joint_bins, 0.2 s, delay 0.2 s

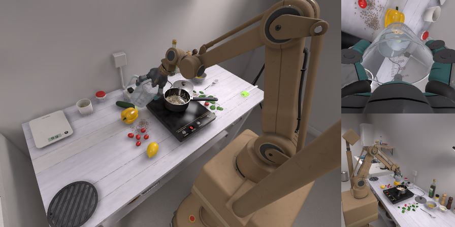R joints -4 27 133 23 66 -7, 620 120 245, 38 39 -84, 91 2 42, 109, tips 0 -65 120, 56 32 120, -56 32 120. Torso joints 198. Camera 56 505 755, 49 -49 -72, -63 -77 9

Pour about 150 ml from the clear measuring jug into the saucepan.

150 138 138 162 140 89 181 128 128 128 128 128 128 128 128 128 128
